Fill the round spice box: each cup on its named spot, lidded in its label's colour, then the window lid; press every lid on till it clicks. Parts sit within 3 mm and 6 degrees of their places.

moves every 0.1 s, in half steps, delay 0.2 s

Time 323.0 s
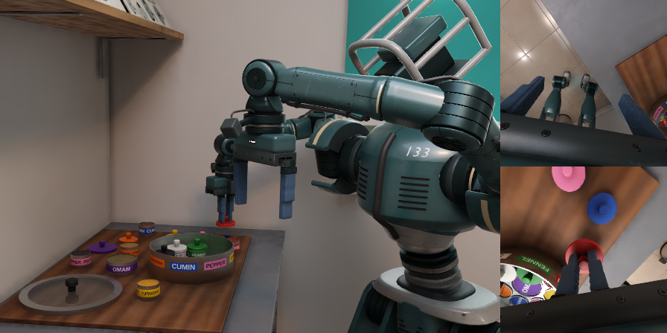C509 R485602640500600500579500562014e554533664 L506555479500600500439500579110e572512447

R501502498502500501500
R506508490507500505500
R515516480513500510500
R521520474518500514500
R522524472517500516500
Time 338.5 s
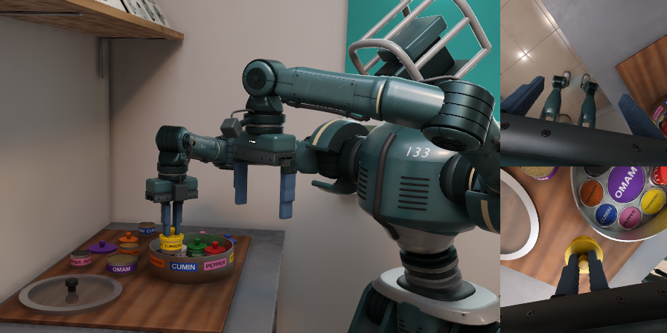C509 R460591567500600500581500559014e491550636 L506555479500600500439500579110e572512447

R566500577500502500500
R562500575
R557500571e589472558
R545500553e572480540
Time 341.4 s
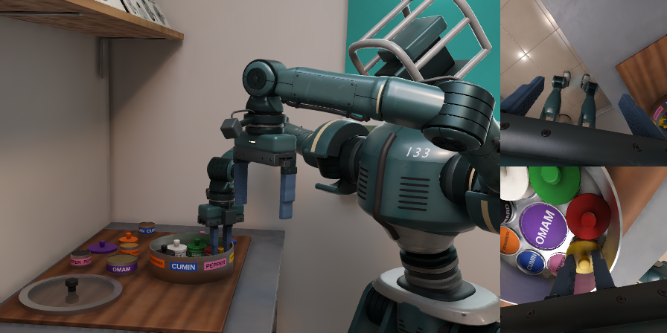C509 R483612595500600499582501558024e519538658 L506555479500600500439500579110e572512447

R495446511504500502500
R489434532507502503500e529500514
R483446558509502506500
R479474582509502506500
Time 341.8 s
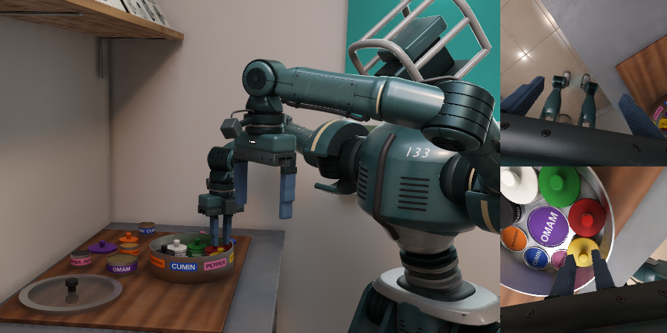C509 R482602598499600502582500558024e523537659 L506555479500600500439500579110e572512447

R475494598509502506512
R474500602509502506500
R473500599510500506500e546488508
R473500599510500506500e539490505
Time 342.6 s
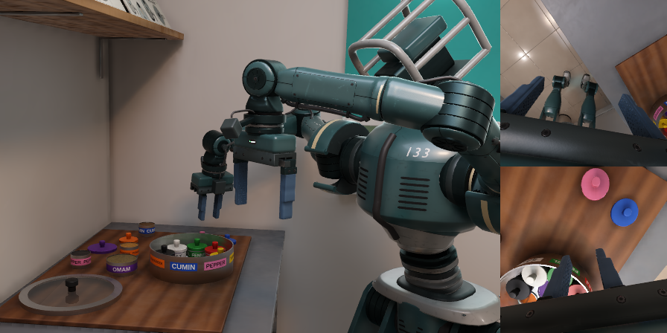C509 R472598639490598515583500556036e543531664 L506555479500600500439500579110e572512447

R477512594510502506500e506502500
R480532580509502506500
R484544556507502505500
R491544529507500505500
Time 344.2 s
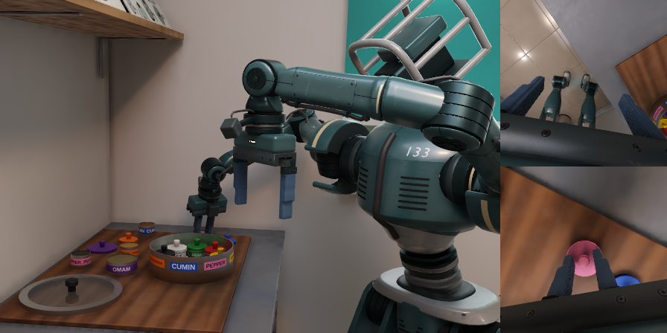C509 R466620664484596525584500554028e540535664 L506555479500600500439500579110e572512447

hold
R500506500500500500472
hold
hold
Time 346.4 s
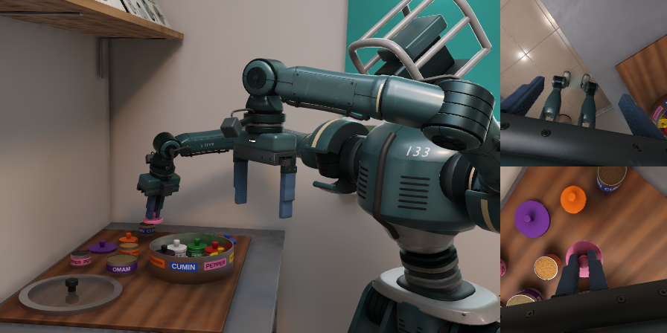C509 R429599633479596520569500573014e506544650 L506555479500600500439500579110e572512447

R418498430499488502500
R418498430502488501500
R418498430502488501500
R418498430501486503500
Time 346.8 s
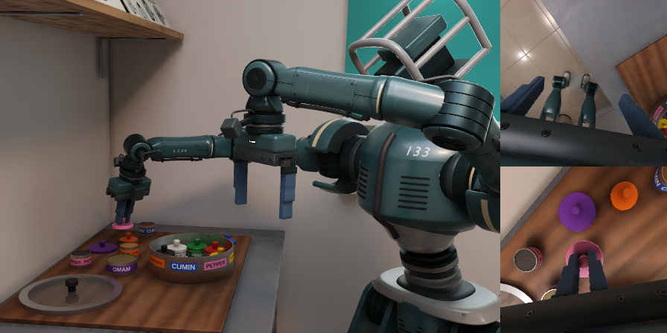C509 R411600618477596518561500579014e490551634 L506555479500600500439500579110e572512447

R422498436501488503500
R440498452501490503500
R459498468
R478498485
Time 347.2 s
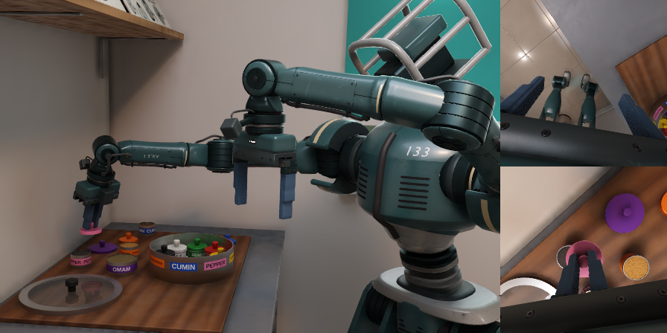C509 R394600603476596516554500584014e479552612 L506555479500600500439500579110e572512447

R493498495500498500500
R499500502500498500500
hold
R500502500
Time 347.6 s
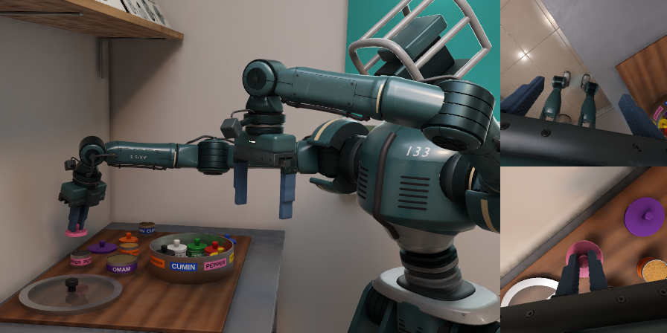C509 R390600600475596515552500586014e477552607 L506555479500600500439500579110e572512447

R506512496505500509500
R514526493508500516500
R521534491511500520500
R522536489511500520500
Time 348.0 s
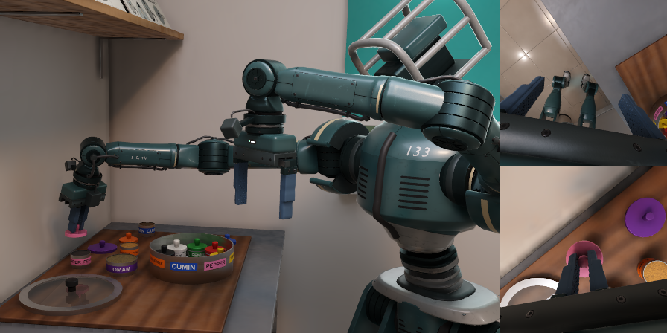C509 R391601599471594518552500586014e479554613 L506555479500600500439500579110e572512447

R515534491505500513500
R507528494502500505500
R503522499
R501516498
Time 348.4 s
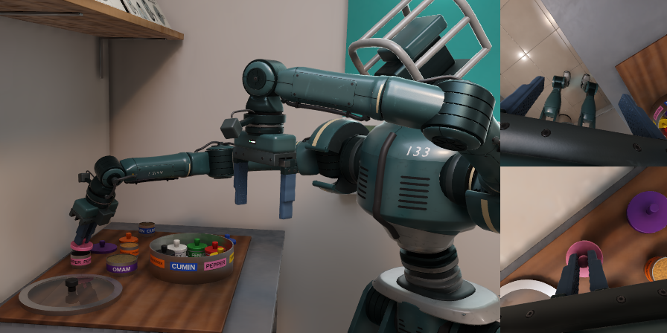C509 R395609598460588524552500585014e482557620 L506555479500600500439500579110e572512447

R495508502
R491504505499500497500
R491504505495500491500
R494506504490500483500
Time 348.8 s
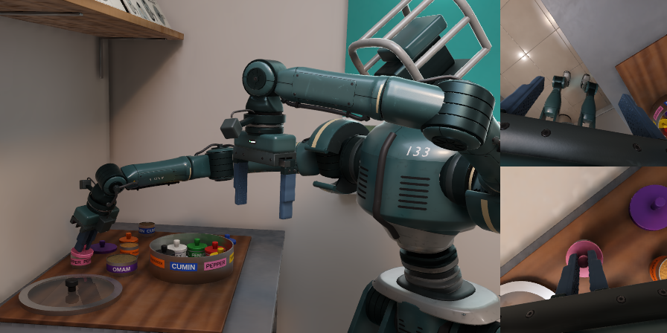C509 R394612598460588525552500585014e482558619 L506555479500600500439500579110e572512447

R495508502489500480500
R497510503489500480500
R497516503494500489500
R497522503
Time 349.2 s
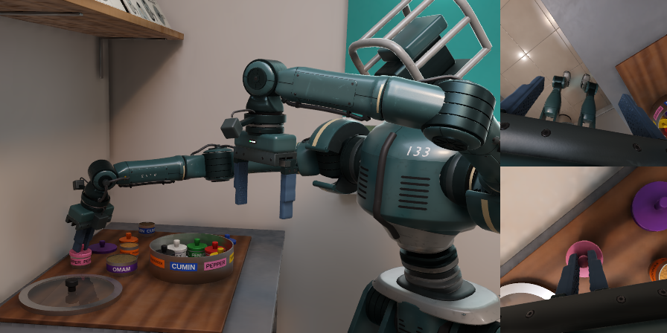C509 R393612598471594517552500585014e479557612 L506555479500600500439500579110e572512447

R497530503
R494536504501500498500
hold
hold
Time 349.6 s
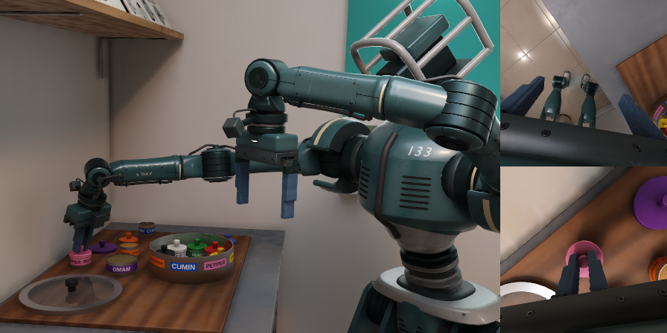C509 R393613598474595515552501585014e479558610 L507555479499600500439500579110e572512447

hold
R496536505
hold
hold
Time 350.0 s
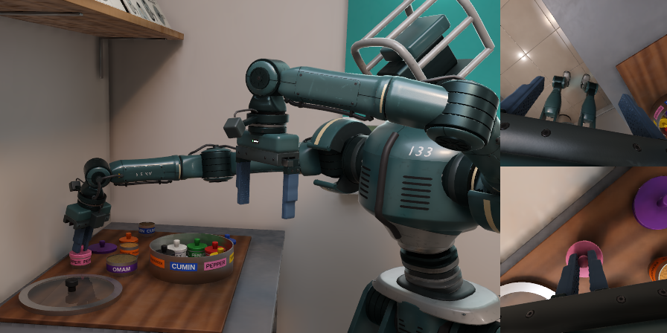C509 R393613598474595515552501585014e479558610 L507555479499600500439500579110e572512447

R497518503
R499496502
R499466502
R502434501502502501500
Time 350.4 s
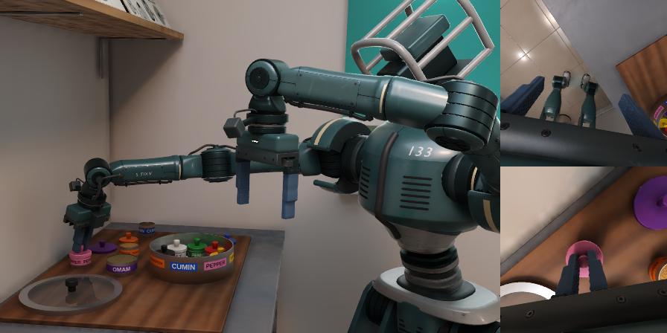C509 R393613598475596515552500586014e479557610 L506555479500600500439500579110e572512447

R512410498501510503500
R521408496500518500500
R549432490498520499500
R581462481500520500500
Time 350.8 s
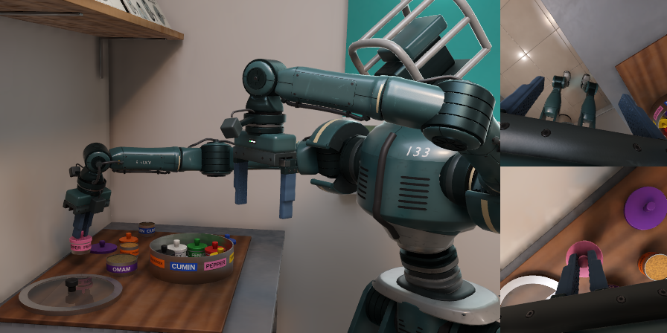C509 R395598598475595517556500583014e479551613 L506555479500600500439500579110e572512447

R601486481500520500500
R604498478498520499500
R607502477498520499500
R605502476499520497500
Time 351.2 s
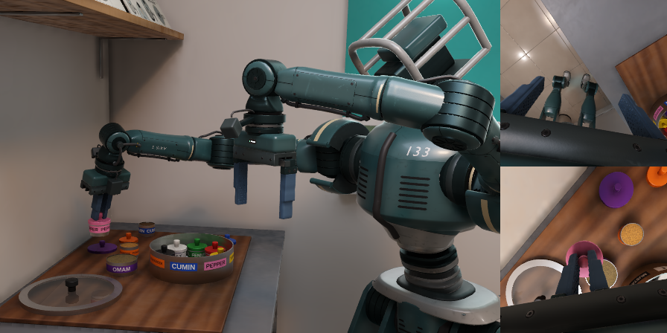C509 R412590594478595520568500574014e485551627 L506555479500600500439500579110e572512447

R605504476499520497500
R607504477499522497500
R607502477499522497500
R605502476498520499500
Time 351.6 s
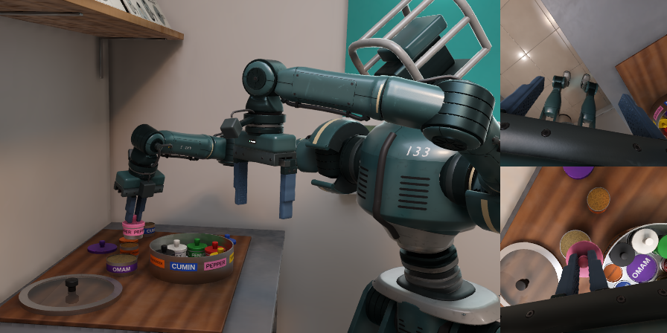C509 R435590589481595523578500563014e491550635 L506555479500600500439500579110e572512447

R605502476498520499500
R605502476499520497500
R604502478499520497500
R597502479499520497500
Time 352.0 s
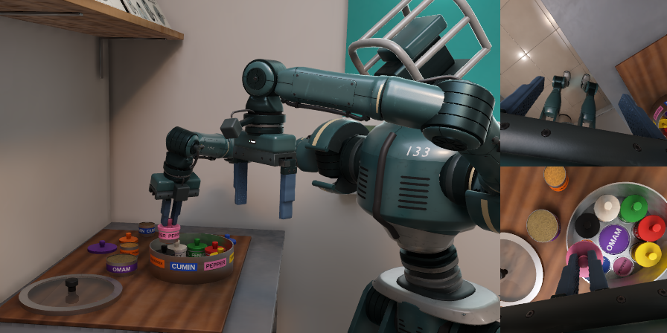C509 R457590584484595526587501550014e493549639 L506555479500600500439500579110e572512447

R577502482499516497500
R551502486501510498500
R526502494
R510502497
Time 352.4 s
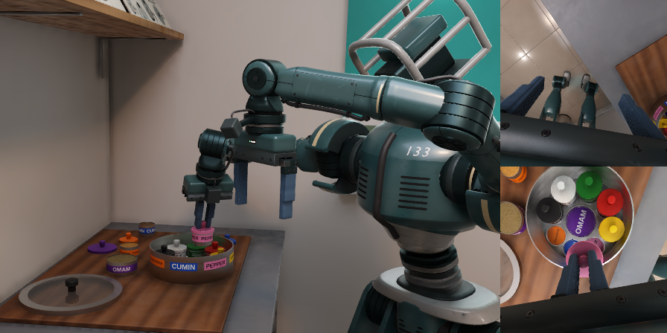C509 R475590580488595527592500539014e493550638 L506555479500600500439500579110e572512447

hold
R500500500498500499500
hold
hold
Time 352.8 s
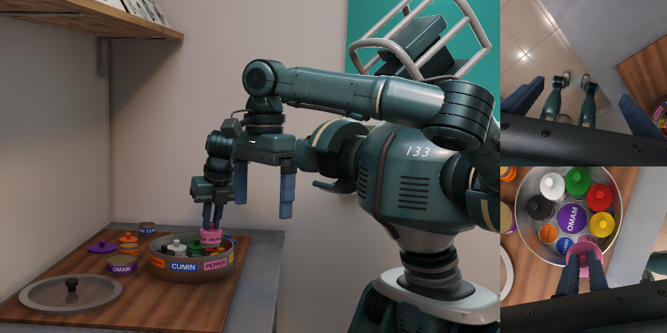C509 R478591580489595528593500538014e493550638 L506555479500600500439500579110e572512447

R495516513
R490534524
R492552519
R497564507
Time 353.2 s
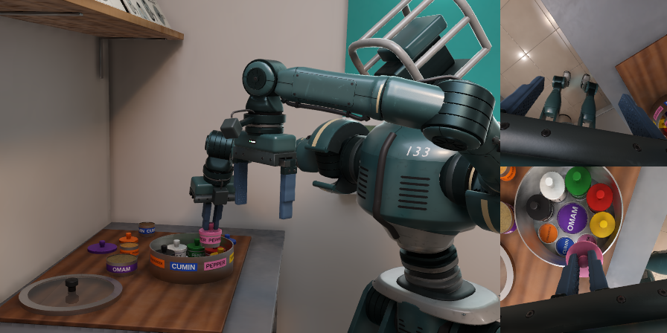C509 R477593581489596527593500538014e495549640 L506555479500600500439500579110e572512447

R500564500
R501552498
R501536498
R501526498
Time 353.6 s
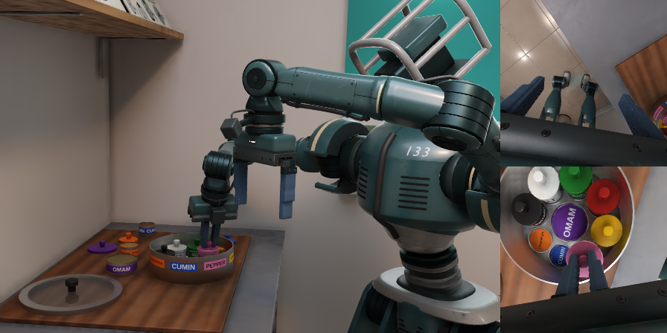C509 R476606583489595528593500538014e496551641 L506555479500600500439500579110e572512447

R503518499
R504514502
hold
hold
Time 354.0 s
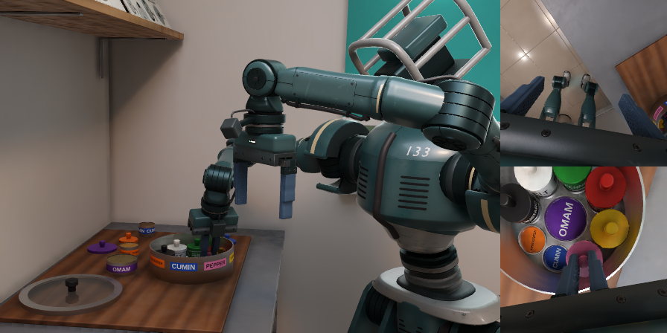C509 R476612583489595528593500537014e496552641 L506555479500600500439500579110e572512447

hold
R502504501499500497510
hold
hold
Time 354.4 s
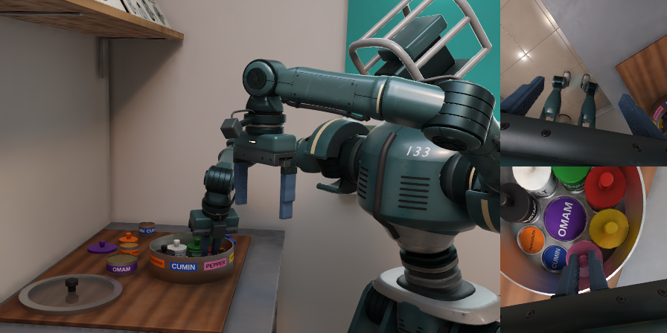C509 R476612583489595527593500538016e496552641 L506555479500600500439500579110e572512447

R501504503500500500500
R501490503
R501466503
R500446515500504500500
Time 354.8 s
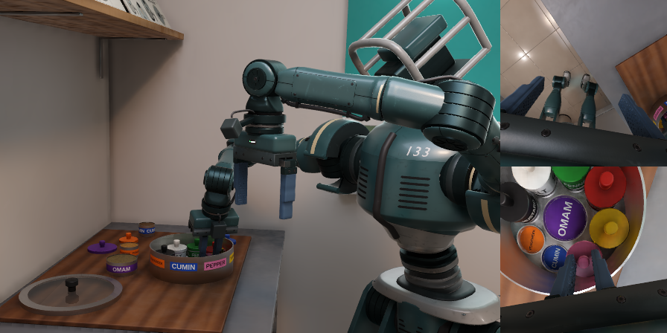C509 R477611583489596527593500537024e496551641 L506555479500600500439500579110e572512447

R505438541500512500500
R508450570498516499500
R509476590498516499500e583458566
R510494601498518499512e596464561
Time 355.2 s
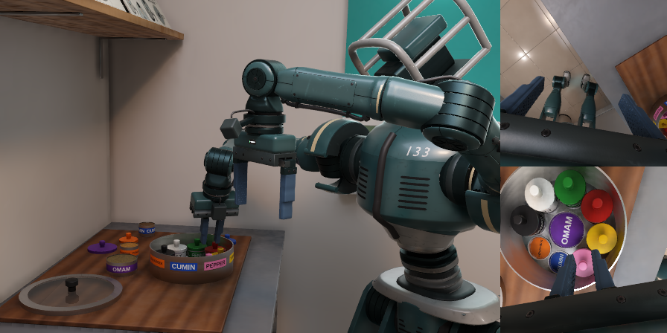C509 R478599592491596527595500531024e504545648 L506555479500600500439500579110e572512447

R511502604498518499500
R511502606498518499500
R511500606500518500500
R511500606500516500500
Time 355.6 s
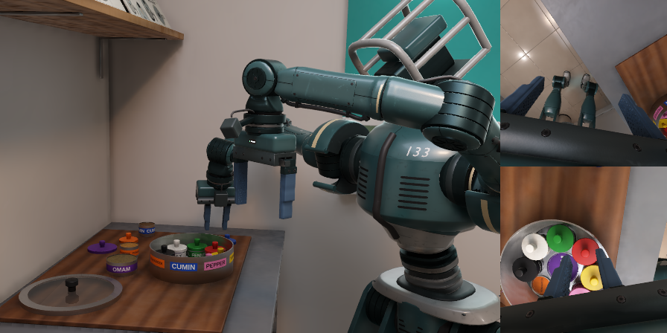C509 R480599614495596526598501518036e526537660 L506555479500600500439500579110e572512447

R511500604498516499500e583482512
R511500604498518499500e576490509
R510500603498518499500e565490505
R509510599500518500500e549492501
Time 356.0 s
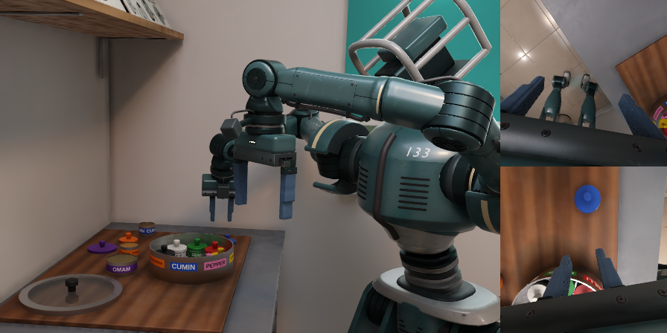C509 R483599637498597525600500504036e545532664 L506555479500600500439500579110e572512447

R510530591500516500500e532502500
R508542566498514499500
R504544532498510499500
R501532509500506500500
